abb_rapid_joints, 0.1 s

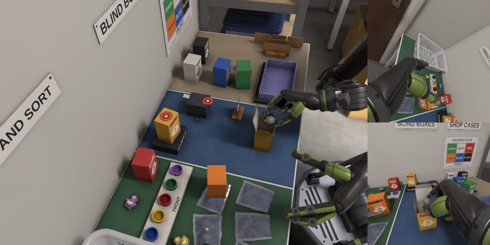R joints 24 4 -55 122 -46 -101 96, 469 -27 114, 72 22 -66, 55 -76 35, 8, tips 15 30 125, 16 63 126, 7 44 69, -10 41 61, -21 40 55. L joints 32 35 -13 134 10 -94 134, 528 257 257, 87 -44 -22, -35 -87 33, 96, tips 15 12 123, 21 -106 124, 4 -106 125, -13 -107 122, -28 -104 102. Torso joints 353. Base. Camera 731 529 789, -1 -66 -75, -99 10 -7
T_ROB_R: MoveAbsJ [24.1,3.6,-55.4,121.7,-46.2,-101.1,96.2], vmax, fine, tool0;
T_ROB_R: g_MoveTo 8.2;
T_ROB_R: Set_thumb [15.1,30.1,124.8];
T_ROB_R: Set_index [15.5,62.9,125.8];
T_ROB_R: Set_middle [6.6,43.8,68.7];
T_ROB_R: Set_ring [-9.5,41.1,60.7];
T_ROB_R: Set_little [-20.9,40.4,55.1];
T_ROB_L: MoveAbsJ [32.2,34.5,-13.2,133.9,9.7,-94.2,134.3], vmax, fine, tool0;
T_ROB_L: g_MoveTo 96.0;
T_ROB_L: Set_thumb [15.0,12.0,123.1];
T_ROB_L: Set_index [21.1,-105.6,124.2];
T_ROB_L: Set_middle [4.0,-106.2,125.3];
T_ROB_L: Set_ring [-12.6,-106.9,121.5];
T_ROB_L: Set_little [-28.2,-104.4,102.2];
Set_torso [352.8];
Set_base [0.0,0.0,0.0];

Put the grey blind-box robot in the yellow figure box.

T_ROB_R: g_MoveTo 5.3;
T_ROB_R: Set_thumb [15.1,31.1,124.8];
T_ROB_R: Set_index [15.5,61.9,125.8];
T_ROB_R: Set_middle [6.5,43.7,69.3];
T_ROB_R: Set_ring [-9.6,41.2,60.5];
T_ROB_R: Set_little [-20.6,40.4,55.0];
Set_base [-0.1,0.2,0.0];
